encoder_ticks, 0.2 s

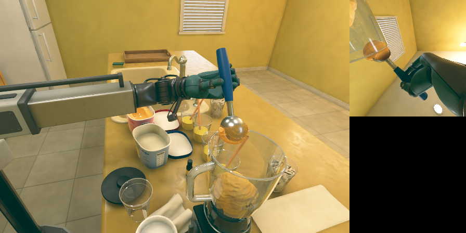R joints -48 91 235 -118 -58 -15, 725 473 1316, 53 -60 60, 80 60 -10, 17, tips 16 30 122, 20 62 123, 4 61 123, -13 58 120, -28 57 107. Torso joints 701. Camera 818 62 1480, -40 74 -54, 87 49 3
1501,3089,235,700,1383,1879,17,16,30,122,20,62,123,4,61,123,-13,58,120,-28,57,107,701

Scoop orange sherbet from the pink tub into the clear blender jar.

1495,3095,236,705,1380,1870,2,18,65,104,20,42,117,5,51,119,-12,53,117,-28,57,107,701
